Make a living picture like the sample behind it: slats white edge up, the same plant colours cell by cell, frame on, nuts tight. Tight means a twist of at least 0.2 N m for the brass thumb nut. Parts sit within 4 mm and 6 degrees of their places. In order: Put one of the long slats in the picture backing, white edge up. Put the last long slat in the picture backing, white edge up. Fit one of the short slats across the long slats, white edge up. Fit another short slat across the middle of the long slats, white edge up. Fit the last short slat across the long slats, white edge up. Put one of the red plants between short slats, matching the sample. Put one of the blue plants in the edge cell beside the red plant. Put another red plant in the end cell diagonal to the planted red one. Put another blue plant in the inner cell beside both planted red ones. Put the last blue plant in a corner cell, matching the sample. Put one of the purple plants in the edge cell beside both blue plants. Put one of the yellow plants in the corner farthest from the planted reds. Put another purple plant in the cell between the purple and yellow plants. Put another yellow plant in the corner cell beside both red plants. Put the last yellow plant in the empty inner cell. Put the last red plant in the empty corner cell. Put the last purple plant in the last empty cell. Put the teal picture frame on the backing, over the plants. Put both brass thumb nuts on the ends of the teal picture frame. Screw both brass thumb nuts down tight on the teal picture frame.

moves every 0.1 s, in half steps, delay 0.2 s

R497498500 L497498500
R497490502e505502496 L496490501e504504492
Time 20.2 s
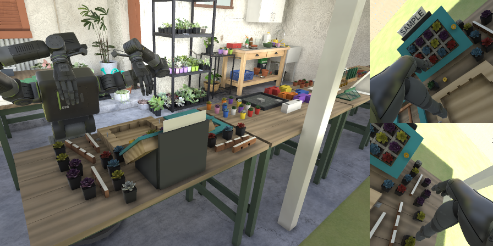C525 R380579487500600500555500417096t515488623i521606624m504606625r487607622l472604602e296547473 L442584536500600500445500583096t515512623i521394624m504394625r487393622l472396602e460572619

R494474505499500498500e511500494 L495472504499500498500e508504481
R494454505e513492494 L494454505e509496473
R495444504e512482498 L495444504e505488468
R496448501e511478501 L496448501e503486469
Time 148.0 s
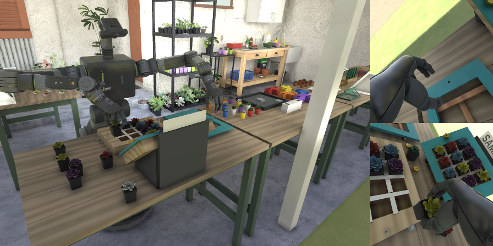C525 R417619509500600500599500485050t515514625i524578625m506579625r490542556l478542551e316565496 L537614562500600500439500580057t515489624i523417625m506418625r490460566l479461560e508563659

R500534510
hold
R497498500
hold
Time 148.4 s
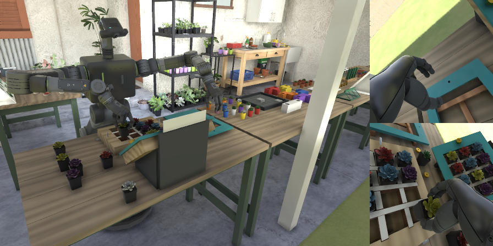C525 R422626518499600500599501486050t516514624i524579625m506579625r490543556l478542551e324567494 L538614562500600500439500580057t515489624i523417625m506418625r490460566l479461560e508563659

hold
R499516498
R498534497
R497546500500500497500t499512499m501494499
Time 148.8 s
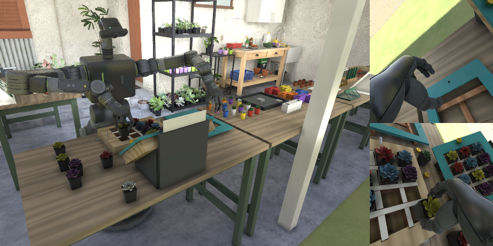C525 R422626518500600500599500486050t516514624i524579625m506579625r490543555l478542551e324567494 L537614562500600500440500580057t515489624i523417625m506418625r490460566l479461560e508563659

R497546500
R497542500
R497532500500500500500
R498516501
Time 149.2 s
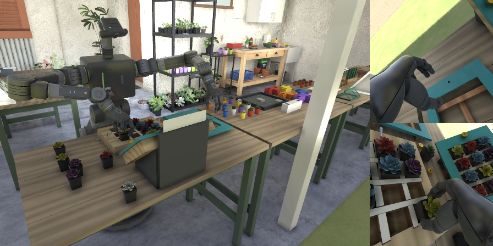C525 R422637518501600500599499486050t515514624i524579625m506579626r490543555l478542551e325573493 L537614562500600500440500580057t515489624i523417625m506418625r490460566l479461560e508563659

R498504501
hold
hold
hold
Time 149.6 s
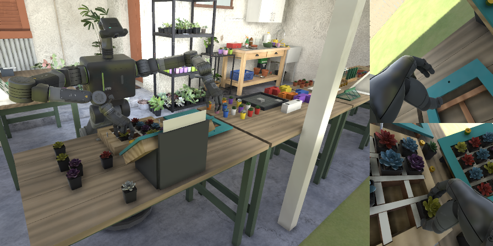C525 R422639518501600500599499486050t515514624i524578625m506579626r490543555l478542551e325574493 L537614562500600500439500580057t515489624i523417625m506418625r490460566l479461560e508563659

Rt502512499
R497500500
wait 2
Rt500506500i499497500m500497500
Rt499500500i500499500m500499500
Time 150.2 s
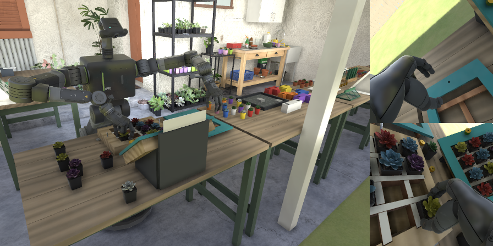C525 R422639518501600500599499486050t516514624i524579625m506579626r490543555l478542551e325574493 L537614562500600500439500580057t515489624i523417625m506418625r490460566l479461560e508563659

Rt500499500i500501500m500501500
R497496500t500499500i500502500m500502500e500492500
R497478500t500498500i500503500m500503500e498482501
R497454500t500498500e498472504
R495426494e488462507
